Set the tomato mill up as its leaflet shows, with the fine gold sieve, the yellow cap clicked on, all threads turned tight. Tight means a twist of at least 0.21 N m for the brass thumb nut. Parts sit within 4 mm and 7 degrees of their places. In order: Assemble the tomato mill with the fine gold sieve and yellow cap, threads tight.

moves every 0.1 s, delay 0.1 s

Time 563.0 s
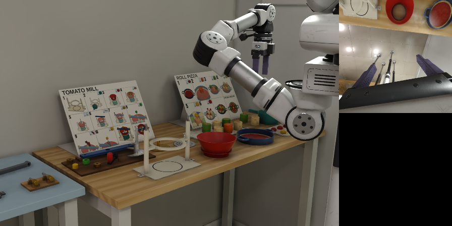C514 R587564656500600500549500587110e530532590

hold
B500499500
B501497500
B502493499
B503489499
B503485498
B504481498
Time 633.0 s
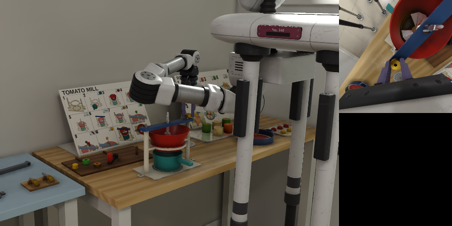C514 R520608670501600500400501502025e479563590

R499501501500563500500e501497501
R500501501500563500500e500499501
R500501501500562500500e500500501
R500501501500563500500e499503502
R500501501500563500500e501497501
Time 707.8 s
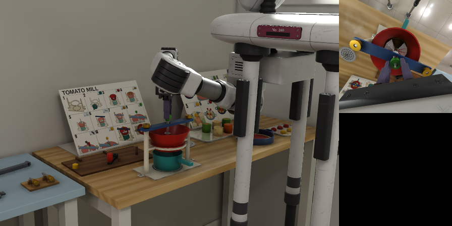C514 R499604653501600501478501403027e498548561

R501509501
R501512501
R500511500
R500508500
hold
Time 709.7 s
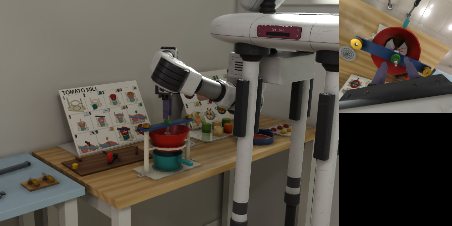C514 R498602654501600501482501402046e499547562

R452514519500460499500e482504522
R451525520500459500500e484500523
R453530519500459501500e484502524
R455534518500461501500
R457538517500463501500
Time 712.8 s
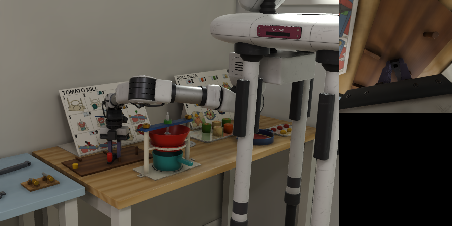C514 R445654676500600500599500483021e477566596

hold
R500485499500501500500
R502470499500506500500
R508460497500521501500
R516463495500538500500
R520468493500549500500
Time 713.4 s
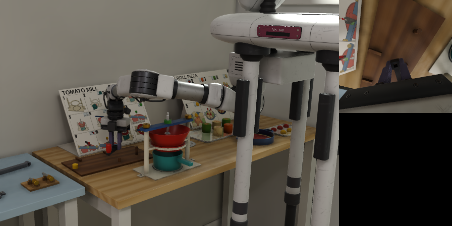C514 R448640675499600500590501457021e479559592

R521472493500552500500
R521475492500553500500
R520476493500554500500e507497483
R521476492500554500500e506499485
R521476493500554500500e506499486
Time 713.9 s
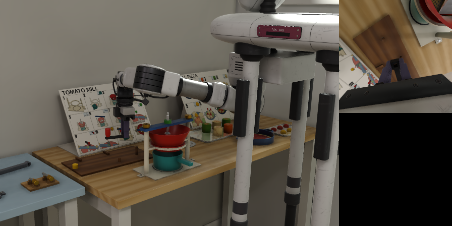C514 R457629671500600501530501405021e482556585

R521476492500554500500
R521477493499554500500
R521476492499554500500
R521476493500554500500
R521477492500554500500
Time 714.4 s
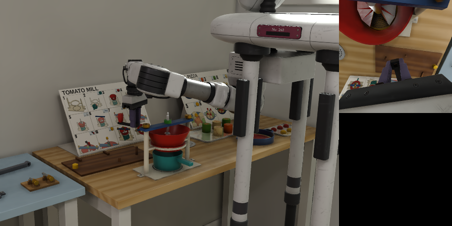C514 R469615667500600501433501425021e486555577

R521478493500554500500
R520480492500554500500
R520481493499554500500
R521483492499554500500
R521483492500554500500
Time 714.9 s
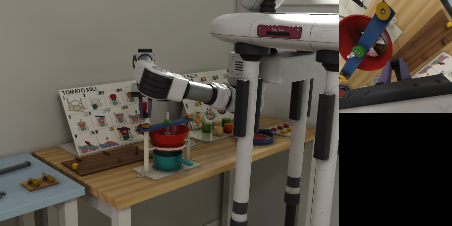C514 R478606663501600501400501500021e488556573

R521483492500554500500e504500494
R521483493500554500500e505495495
R521483493499554500500e508485494
R521484493500553500500e506492494
R520485493500553500500e508488494
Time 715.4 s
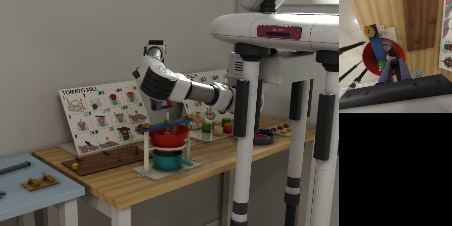C514 R488597659501600500441500581021e490556570

R520488493500551500500e504498495
R516492494499543500500e503498496
R512495496500532500500e505495496
R506498498500517500500e506490497
R503499499500506500500
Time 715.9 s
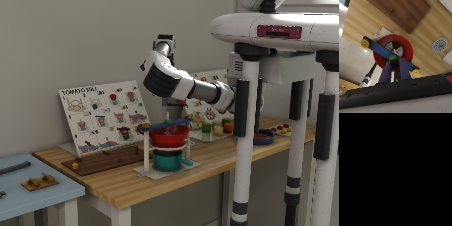C514 R497592656500600501511499599021e493552567

hold
hold
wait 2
R503504495499500500500
R506509491
R506515491
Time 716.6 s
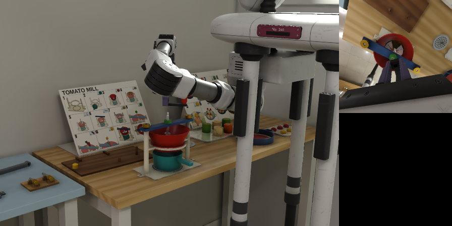C514 R497593655500600500512500599021e494552565

R504519494
R502520498
R500518500
R500515500
R500513500
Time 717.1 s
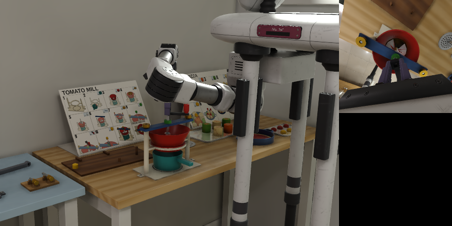C514 R499602653501600500512500599021e494556563

R500508500
hold
hold
hold
R500500500500501500519
hold
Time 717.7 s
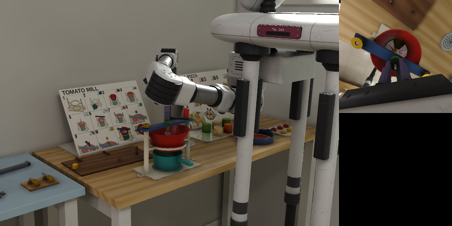C514 R499605653500600500512500599021e494558563

hold
hold
hold
hold
R500492500
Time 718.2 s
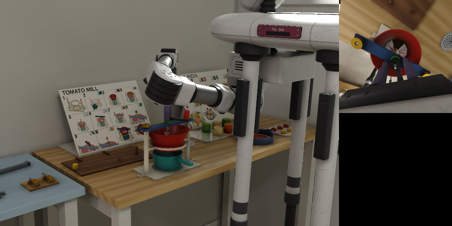C514 R499605653500600500513500599040e494558563

R500479500
R492472499500499501500
R478477497500499500497
R463491496500498500500
R453507496e498507500
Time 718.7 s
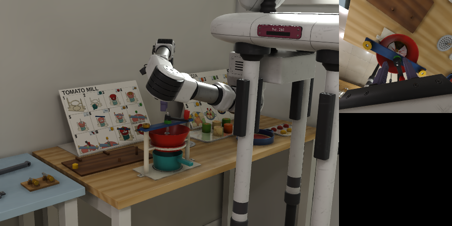C514 R493596653500600500512500599040e494555563

R449517496500498501500
R448522495
R448525495500498501500
R449527495
R450528496500498501500
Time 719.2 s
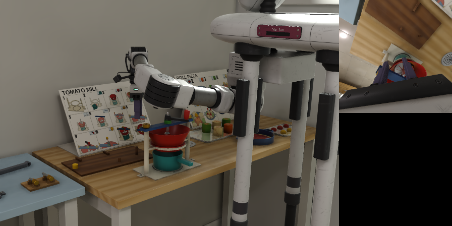C514 R468605651501600500508500600037e492561564

R451528496
R450528496500498501500
R450528496
R450529496500498501500
R451529496500498501500
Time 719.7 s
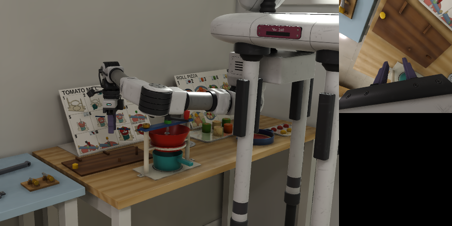C514 R441621649500600500505500600037e486570571

R451529496
R450528496500499501500
R450528496500498501500
R451528496500498501500
R461528497
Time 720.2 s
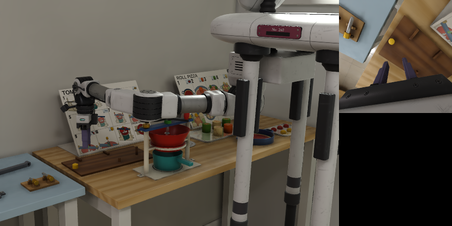C514 R416634647501600500502500600037e480577583

R476528499
R489521500
hold
R499502500
hold
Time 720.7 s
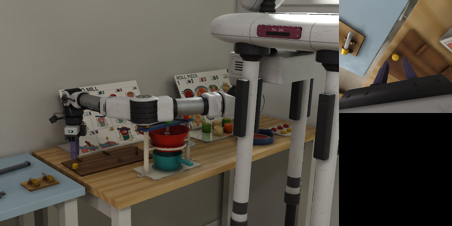C514 R410643647500600499502501600037e479581587

hold
R500511500500499500500
R500522500
R500528501
R499524501
R500514500
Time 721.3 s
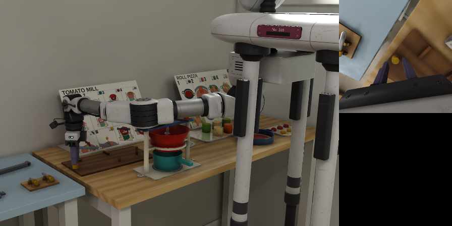C514 R410650647500600499501501600037e479584587

R500506500
R500500500
R500500500500500500463
hold
hold
hold
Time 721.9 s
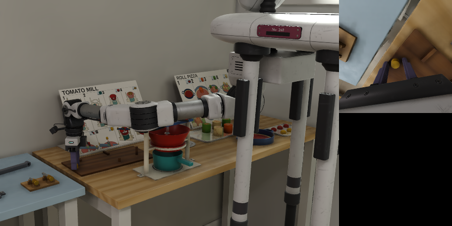C514 R410653647500600499501501600037e479586588

hold
hold
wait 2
R503486500500501500500
R508473501500503500500
R521464502500506500500
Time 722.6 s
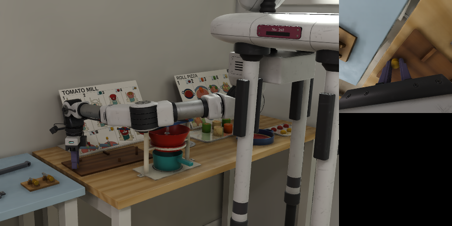C514 R410652647500600499502501600021e479585587

R534466503500509500500
R543468503500511500500
R546469504500512499500
R547470504500513499500e512489477
R547470504500513499500
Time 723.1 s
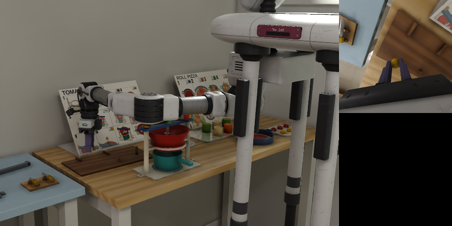C514 R429634648499600500519501598021e484575574

R548471504500513499500
R547471504500513499500
R547471505500513499500
R547471505500512499500
R548470504500512499500
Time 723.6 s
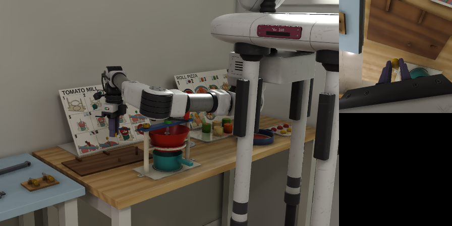C514 R452619650499600500540500592021e489568566

R548470504500513499500
R547470504500513499500
R547471505500513499500e510471496
R547471505500512499500e511468497
R547471505500512499500e509473499
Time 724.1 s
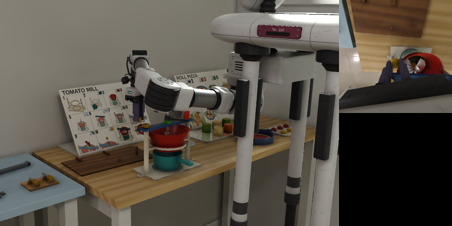C514 R473605651499600500557500582021e493561563

R547471504500513499500
R544473504499513499500
R537478504500510499500
R528484503500507499500
R515491502500504499500
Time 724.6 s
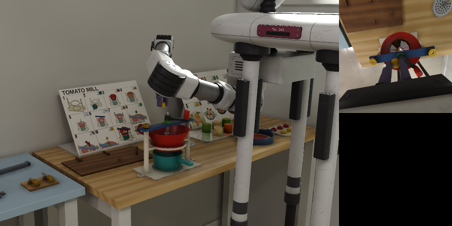C514 R497591653499600500573500568021e496550563

hold
hold
R500500500
hold
R501503499
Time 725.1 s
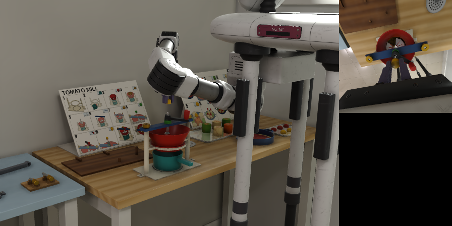C514 R499590653500600500575500566021e496550564

R501510498
R501515497
R501516497
R500513499
R499510501
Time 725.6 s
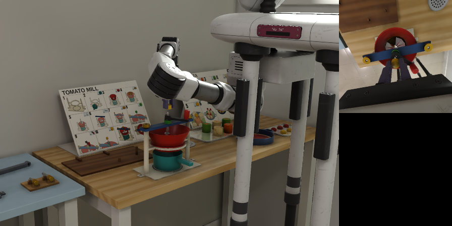C514 R499596652500600500575500566021e496554562

R498507503
R498506503e500498501
R498504502e500499501
R499503501
R500502501
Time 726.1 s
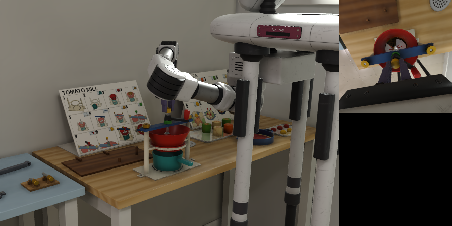C514 R499598653500600500575500566021e495554563

R500503500
hold
hold
hold
R500503500
R500506500
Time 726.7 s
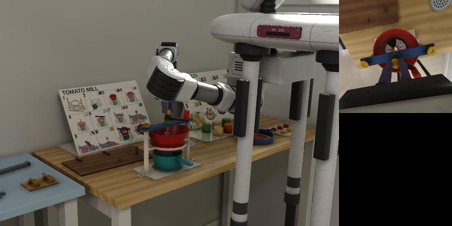C514 R499599653500600500575500566021e495555563

R500508500
R500508500
hold
hold
hold
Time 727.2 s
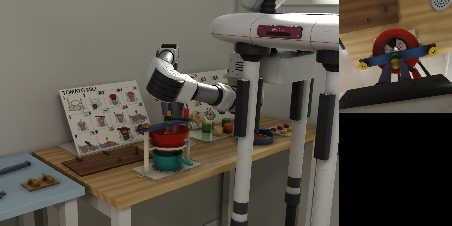C514 R499601653500600500575500566021e495555563

R500500500
R500495500
R500494501
hold
hold
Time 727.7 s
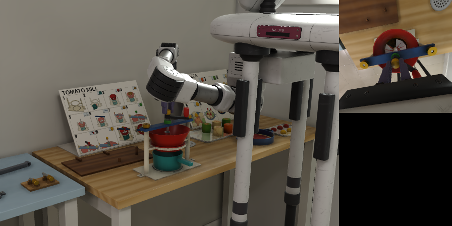C514 R499600653500600500575500566021e495555563

hold
R500501500500501500500
R500502500500503500500
R500503500500504500500
R500503500500503500500
R500502500500502500500
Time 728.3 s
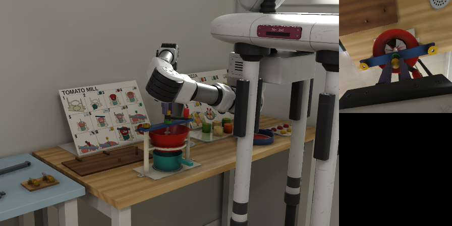C514 R499601653500600500578500563021e494556563

R500501500500501500525
hold
hold
hold
hold
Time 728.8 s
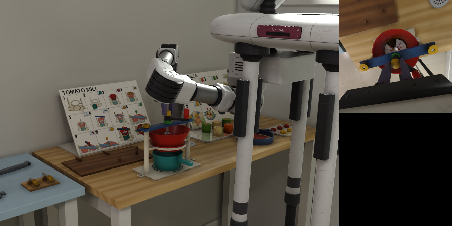C514 R499601653500600500578500562031e494556563

hold
R500498500
R500488500
R500478500
R501470500e504484502
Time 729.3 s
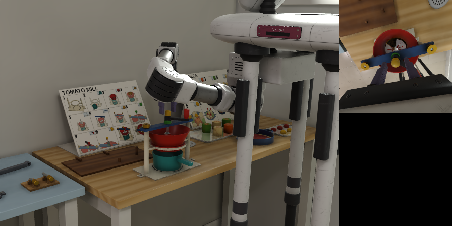C514 R499597653500600500578500562046e494554564

R500467500e504483503
R500465500e504482504
R500464501e503484504
R500468500e503485505
R500475500e502489504
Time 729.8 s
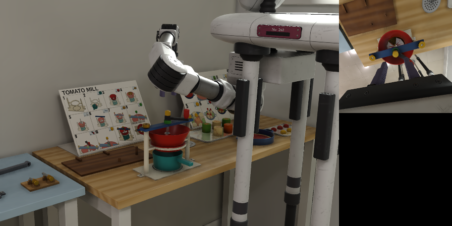C514 R499580653500600500578500562046e496546566

R501486500e501494502
Re501497501
R500500500
hold
hold
hold
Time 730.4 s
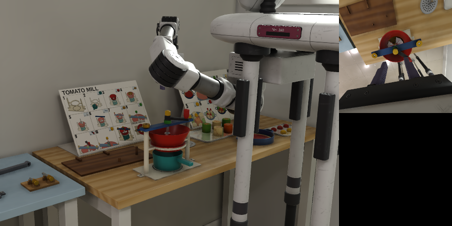C514 R499576653500600500578500562046e497544566

hold
R500501500
hold
hold
hold
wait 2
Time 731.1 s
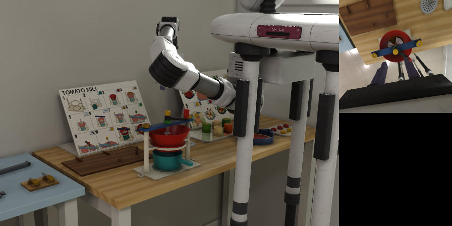C514 R499576653500600500578500562046e497544566

hold
hold
hold
hold
hold
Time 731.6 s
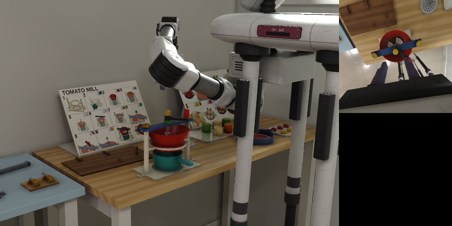C514 R499576653500600500578500562046e497544566

done
